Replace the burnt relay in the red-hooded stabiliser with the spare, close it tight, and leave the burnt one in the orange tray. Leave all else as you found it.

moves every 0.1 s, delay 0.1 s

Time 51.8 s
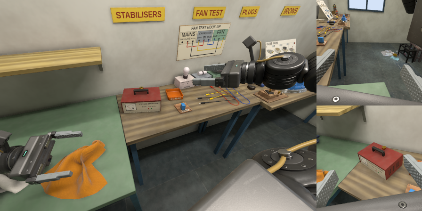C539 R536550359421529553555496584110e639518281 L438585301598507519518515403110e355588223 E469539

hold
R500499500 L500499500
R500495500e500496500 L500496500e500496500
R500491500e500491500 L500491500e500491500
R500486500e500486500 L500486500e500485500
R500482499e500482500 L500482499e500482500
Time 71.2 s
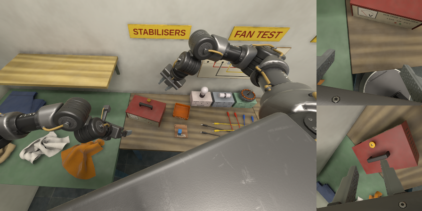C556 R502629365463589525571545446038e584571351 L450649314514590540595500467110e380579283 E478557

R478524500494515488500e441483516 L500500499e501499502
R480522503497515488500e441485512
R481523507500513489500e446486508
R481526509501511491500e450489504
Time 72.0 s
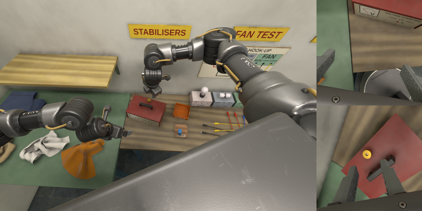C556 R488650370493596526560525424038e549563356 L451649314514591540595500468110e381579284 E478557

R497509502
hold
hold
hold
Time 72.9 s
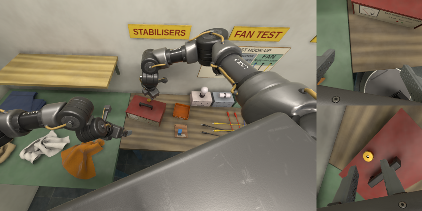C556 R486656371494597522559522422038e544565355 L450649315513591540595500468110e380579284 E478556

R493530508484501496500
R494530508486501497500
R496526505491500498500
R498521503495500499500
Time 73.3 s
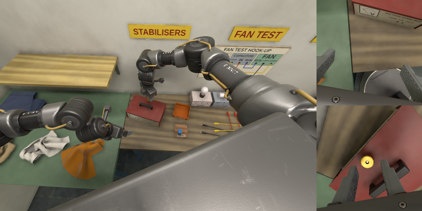C556 R483667374499600503559503419038e533572351 L450649314514591540595500468110e381579284 E478556

R500515501
R501510501
hold
hold
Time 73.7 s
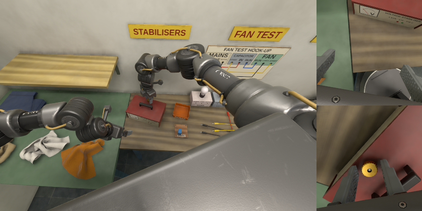C556 R483673375500600500559500419038e530575349 L450649315513591540595500468110e381579284 E478557

hold
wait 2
R500500500500500500462
hold
hold
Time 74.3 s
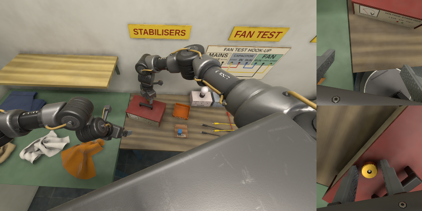C556 R483673375500600500559500419035e530575349 L450649314514591540595500468110e381579284 E478557

hold
hold
hold
R500500500500489500500
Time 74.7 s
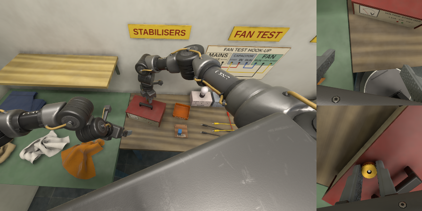C556 R483673375500600500559500419024e530575349 L450649314514591540595500468110e381579284 E478556

R499500500500468500500
R499499500500451500500
R499499500500444500500e493485502
R499499500500443500500
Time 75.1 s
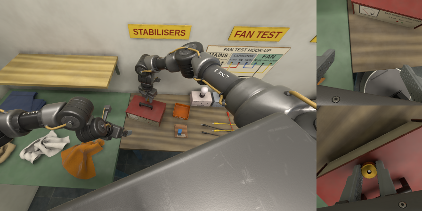C556 R483673375500600500593500462024e528571350 L450649315513591540595500468110e380579284 E478557

R499499500500443500500
R499499500500442500500
R499499500500443501500
R499499500500443501500e498496501
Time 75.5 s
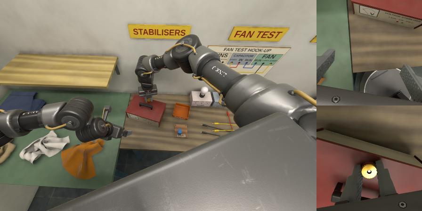C556 R483673375500600500592500538024e526566350 L450649314513591540595500468110e380579284 E478556

R499499500500443501500e500500501
R499499500500443501500e501502501
R499499500500443501500e500500501
R499499500500443501500e502500501
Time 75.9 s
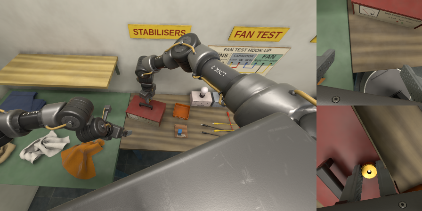C556 R483673375500600500539500592024e526566350 L450649314513591540595500468110e380579284 E478556

R499500500500443501500e501501501
R499500500500443501500e501502501
R499500500500443501500e500500501
R499500500499443501500e500498500
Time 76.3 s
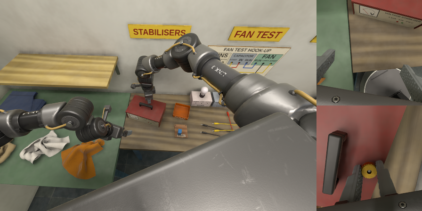C556 R483673375500600500464500593024e526566350 L450649315513591540595500468110e380579284 E478556

R499500500499443501500
R499500500499455500500
R499500500500475500500
hold
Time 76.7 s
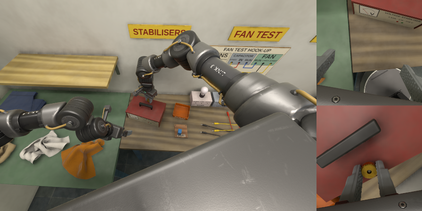C556 R483673375500600500417500556024e524564350 L450649315513591540595500468110e380579284 E478557

hold
hold
R499500500500500500510
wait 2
R500500500500501500500
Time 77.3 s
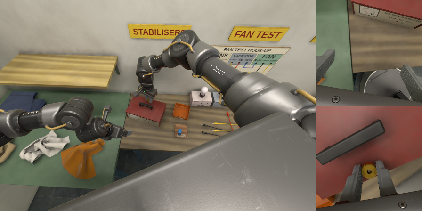C556 R482672375500600500416500555033e524563350 L450649314513591540595500468110e380579284 E478557

R501500500500505500500
R501500500500524500500
R501500499500545500500
R501501500500558500500
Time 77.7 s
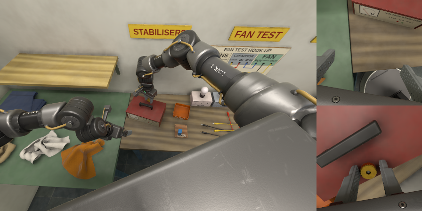C556 R483672375500600500429500570034e526565350 L450649315514591540595500468110e381579284 E478556

R500501500500561500500
R500501500500561500500
R500500499499561500500
R500500499500561500500
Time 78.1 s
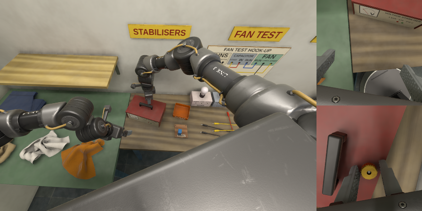C556 R483673375500600500503500600034e529571350 L450649314514591540595500468110e381579284 E478556

R500500500500561500500
R501500500500561500500
R501500501500561500500
R500500500500561499500
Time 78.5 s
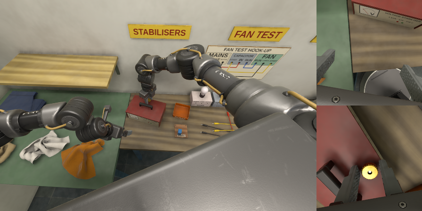C556 R483673375499600500576500565034e531577349 L450649314514591540595500468110e381579284 E478556

R500500500500562499500
R499500499500561500500
R500500499500561500500
R500500500500561500500
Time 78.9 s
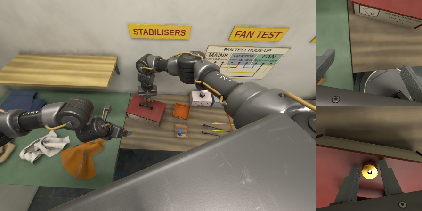C556 R483673375500600500599500487034e532581348 L450649314514591540595500468110e381579284 E478556

R500500500500561500500
R500500500500561500500
R500500499500561500500
R500500499500562500500
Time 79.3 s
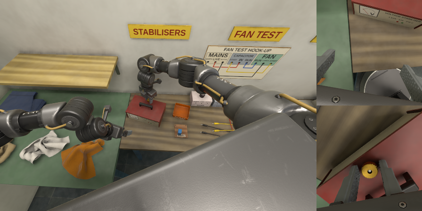C556 R483673375500600500558500418034e532585346 L450649314514591540595500468110e381579284 E478556

R500500499500562500500
R500500500500562500500
R500500500500561500500
R500500500500561500500
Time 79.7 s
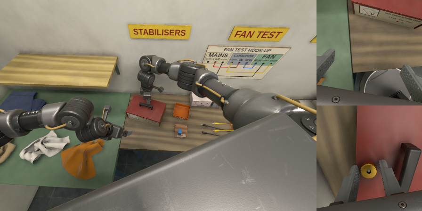C556 R483673375500600500478500402034e532589344 L450649314514591540595500468110e381579284 E478556

R500500500499561500500
R500500500499561500500
R500500500500561500500
R500500500500562500500
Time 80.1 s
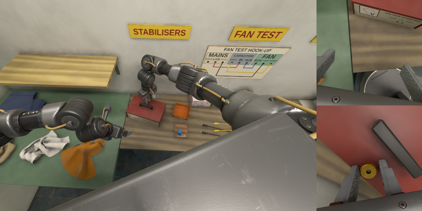C556 R483673375500600499413500450034e531592343 L450649314514591540595500468110e381579284 E478556

R500500500500558500500
R500500500500538500500
R500500499500517500500
hold
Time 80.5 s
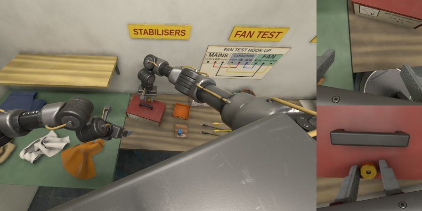C556 R483673375500600500401500512034e531594341 L450649314514591540595500468110e381579284 E478556

R500500500500500500467
hold
hold
R500499500
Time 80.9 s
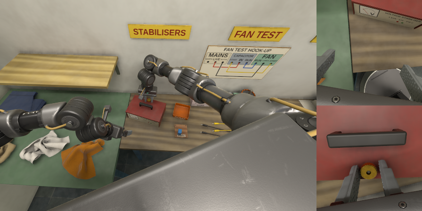C556 R483673375500600500401500514024e531594341 L450649314514591540595500468110e381579284 E478556

R499499500500496500500
R499499500500477500500
R499499500500455500500
R499498500500442500500
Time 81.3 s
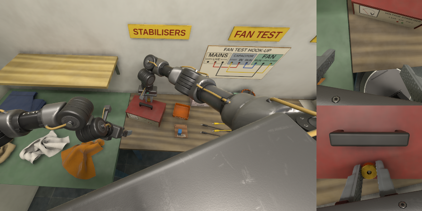C556 R483673375500600499400500495023e531593342 L450649314513591540595500468110e380579284 E478556

R499498500500439500500
R499498500500439500500
R499498500500438501500
R499498500500438501500e502489506
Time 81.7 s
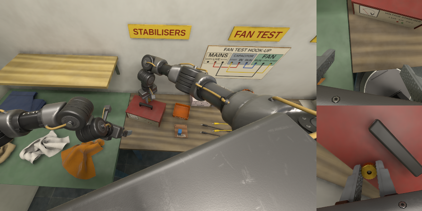C556 R483673375500600500436500423023e531590343 L450649314513591540595500468110e380579284 E478556

R499498500500438501500
R499498500500439500500
R499498500500439500500
R499498500500439500500
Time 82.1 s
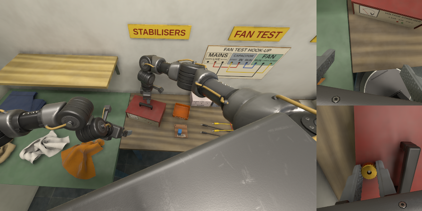C556 R483673375500600500514500401023e531586345 L450649314513591540595500468110e380579284 E478556

R499498500500439500500
R499498500500438501500
R499498500500438501500
R499498500500438501500
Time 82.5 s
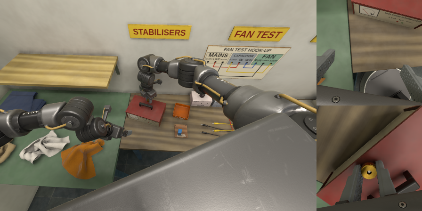C556 R483673375500600500582500443023e531583347 L450649314513591540595500468110e380579284 E478557

R499498500501439501500
R499498500501438501500
R499498500500438501500
R499498500500439500500
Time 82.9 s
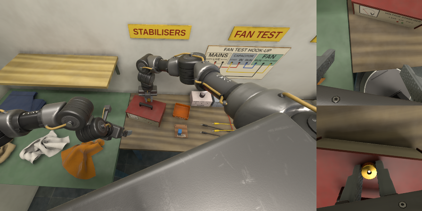C556 R483673375500600500597500523023e531579348 L450649314513591540595500468110e380579284 E478556

R499498500500439500500
R499498500500438501500
R499498500500438501500
R499499500500439501500e495483503
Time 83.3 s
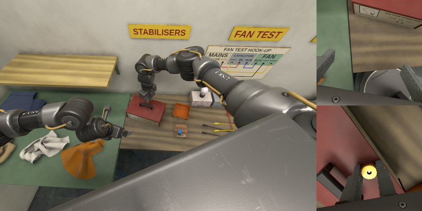C556 R483673375500600500548500588023e530574349 L450649314513591540595500468110e380579284 E478556

R499499500500439500500
R499499500500438500500
R499499500500439500500
R499499500500439500500
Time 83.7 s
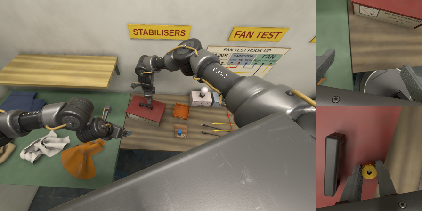C556 R483673375500600500468500595023e527568350 L450650315513591540595500468110e380579284 E478557

R499499500500442501500
R499499500500461500500
hold
R499499500500497500500
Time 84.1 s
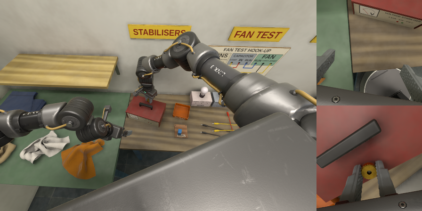C556 R483673375500600499417500556023e525564350 L450650314513591540595500468110e380579284 E478556

hold
hold
R499499500500501500510
hold
hold
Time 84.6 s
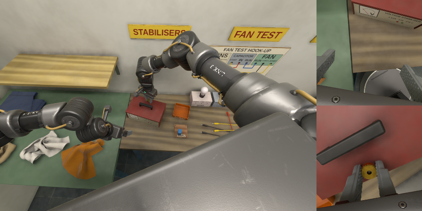C556 R483673375500600499416500555023e525564350 L450650314513591540595500468110e380579284 E478557

hold
hold
hold
R501500500500513500500
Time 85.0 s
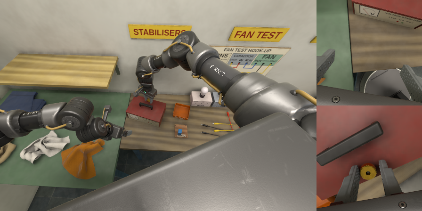C556 R483673375500600499417500555033e525564350 L450650315514591540595500468110e381579284 E478557

R501500500500535500500
R501500500500553500500
R501500500500560500500
R500500500500561500500
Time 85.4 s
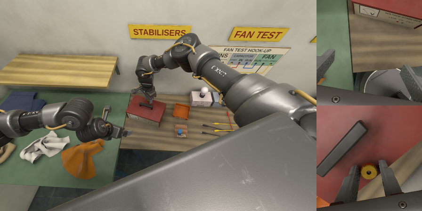C556 R483673375500600499453500588033e527568350 L450650314514591540595500468110e381579284 E478557

R500501500500561500500
R500500500500561499500
R500500500500561499500
R500500499500561500500
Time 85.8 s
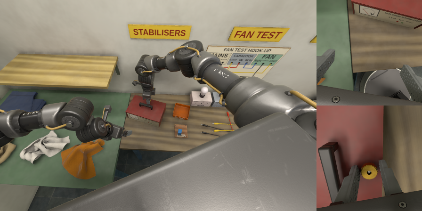C556 R483673375500600500534500594033e529574349 L450650314514591540595500468110e380579284 E478556

R500500500500561500500
R501500500500561500500
R500500500500561499500
R500500499500561499500
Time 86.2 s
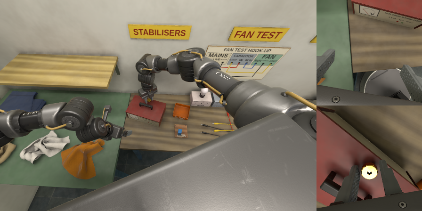C556 R483673375499600500592501538033e531579348 L450650314514591540595500468110e380579284 E478556

R499500499500561500500
R500500500500561500500
R501500500500561500500
R500500500500561500500
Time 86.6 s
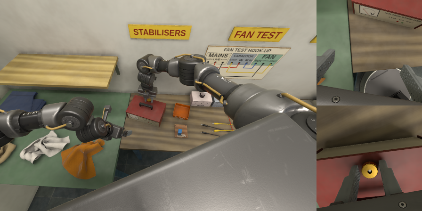C556 R483673375500600500590500457033e532583347 L450650315514591540595500468110e381579284 E478557

R500500500500561500500
R500500500500561500500
R499500499500561500500
R500500499500561500500
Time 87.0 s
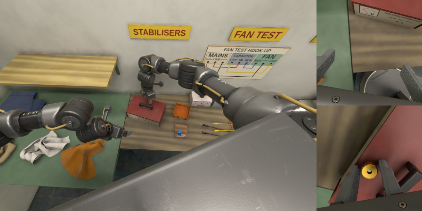C556 R483673375500600500530500405033e532587345 L450650314514591540595500468110e381579284 E478556

R500500500499562500500
R500500500499562500500
R500500500500561499500
R500500500500561499500
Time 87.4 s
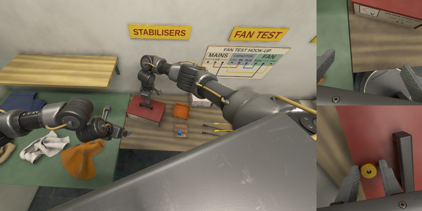C556 R483673375500600499449499414033e531590343 L450650314514591540595500468110e380579284 E478556

R500499500500561500500
R500500499500561500500
R500500500500561500500
R500500500500549500500
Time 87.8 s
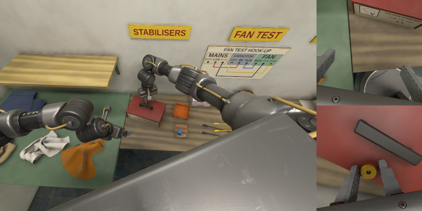C556 R483673375500600500402500480033e531593342 L450650314514591540595500468110e381579284 E478557

R500500500500527500500
hold
hold
R501500500500500500467
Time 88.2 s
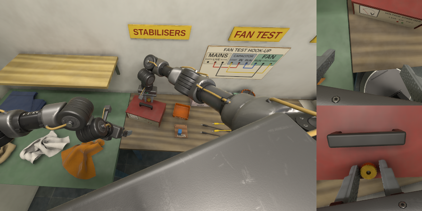C556 R483673375500600500401500514033e531594341 L450650314514591540595500468110e381579284 E478556

hold
hold
hold
hold
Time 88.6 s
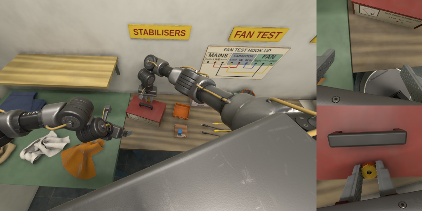C556 R483673375500600500401500514023e531594341 L450650314513591540595500468110e381579284 E478556

hold
R499499500500487500500e500495503
R499499500500465500500
R499499500500447500500
R499499500500440500500
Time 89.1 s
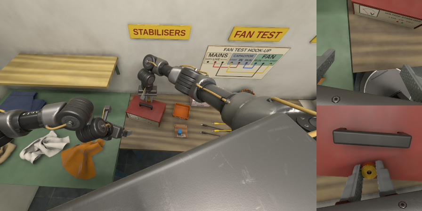C556 R483673375500600500401500485023e531592343 L450649315513591540595500468110e380579284 E478557

R499499500500439500500
R499498500500438501500
R499498500500439501500
R499498500500439501500
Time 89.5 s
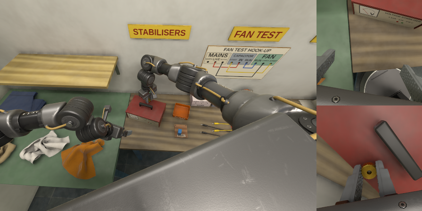C556 R483673375500600500444500417023e531589344 L450649314513591540595500468110e380579284 E478557

R499498500500438501500e501485507
R499498500500439501500
R499498500500439500500
R499498500500439500500
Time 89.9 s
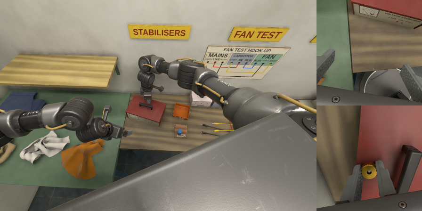C556 R483673375500600500524500403023e531585346 L450650315513591540595500468110e380580284 E478556

R499498500500438500500
R499499500500438500500
R499499500500439500500
R499499500500439500500
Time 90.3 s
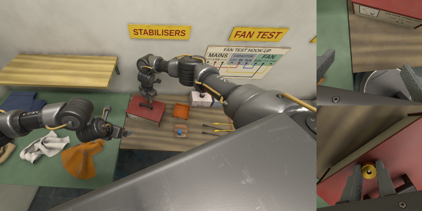C556 R483673375500600500588500453023e531581348 L450650315513591540595500468110e380579284 E478556

R499499500500439501500
R499499500500439501500
R499499500500439501500
R499499500500438501500e498485504
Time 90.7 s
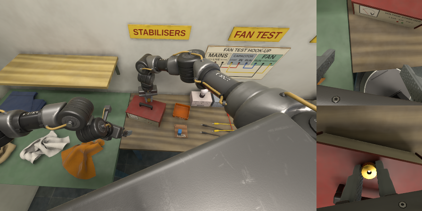C556 R483673375500600500594500533023e530577349 L450650314513591540595500468110e380580284 E478556

R499499500500438501500
R499499500500438501500
R499499500500439501500
R499499500500439500500
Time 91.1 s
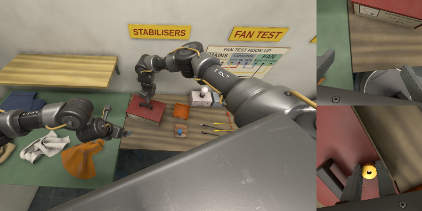C556 R483673375500600500539500592023e528571350 L450650314513591540595500468110e380579284 E478557

R499499500500439500500
R499499500500439501500
R499499500500439501500e496489501
R499499500500438500500
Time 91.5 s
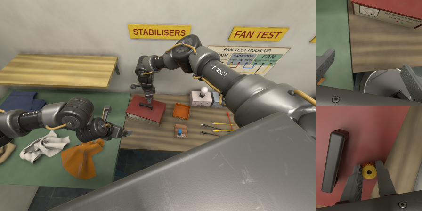C556 R483673375500600500458500591023e526566350 L450650314513591540595500468110e380579284 E478557

R499499500500451500500
R499499500500473500500
hold
hold
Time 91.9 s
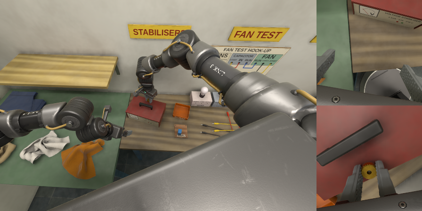C556 R483673375500600500417500555023e524563350 L450650314513591540595500468110e380579284 E478556

hold
R499499500500501500510
hold
hold
